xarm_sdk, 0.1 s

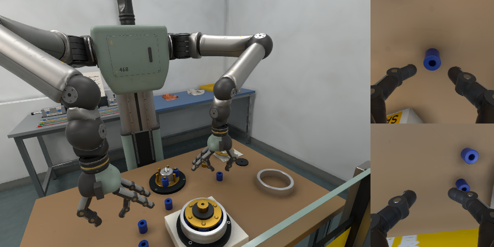R 561 -185 117, 0 0 -100, 0 100 0, 40, tips 0 -30 145, 23 103 129, 0 28 147, -23 103 129. L 434 219 58, 1 -1 -100, 44 90 0, 39, tips 0 30 145, 23 -101 131, 0 -28 146, -23 -102 129. Base. Camera 981 -124 494, -87 33 -36, 38 92 -6
right.set_servo_cartesian([560.9, -185.0, 116.7, 179.9, 0.3, -180.0])
right.set_gripper_position(269)
right.move_thumb(0.0, -29.7, 144.7)
right.move_index(23.0, 102.8, 128.8)
right.move_middle(0.0, 27.9, 146.7)
right.move_ring(-23.0, 102.8, 128.8)
left.set_servo_cartesian([434.3, 218.8, 58.4, -179.8, 0.5, 154.1])
left.set_gripper_position(266)
left.move_thumb(0.0, 29.5, 144.9)
left.move_index(23.0, -100.8, 130.8)
left.move_middle(0.0, -27.6, 146.5)
left.move_ring(-23.0, -102.5, 129.0)
base.move(0.0, 0.0, 0.0)

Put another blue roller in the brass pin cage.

right.set_servo_cartesian([560.8, -185.3, 116.8, 179.8, 0.3, -180.0])
right.set_gripper_position(268)
right.move_thumb(0.0, -30.0, 144.6)
right.move_index(23.0, 102.9, 128.7)
right.move_middle(0.0, 27.8, 146.1)
right.move_ring(-23.0, 102.9, 128.7)
left.set_servo_cartesian([434.1, 218.0, 59.0, -179.9, 0.6, 153.8])
left.move_thumb(0.0, 30.0, 144.8)
left.move_index(23.0, -102.8, 128.8)
left.move_middle(0.0, -27.8, 146.4)
left.move_ring(-23.0, -102.3, 129.1)
base.move(-0.1, 0.1, 0.0)
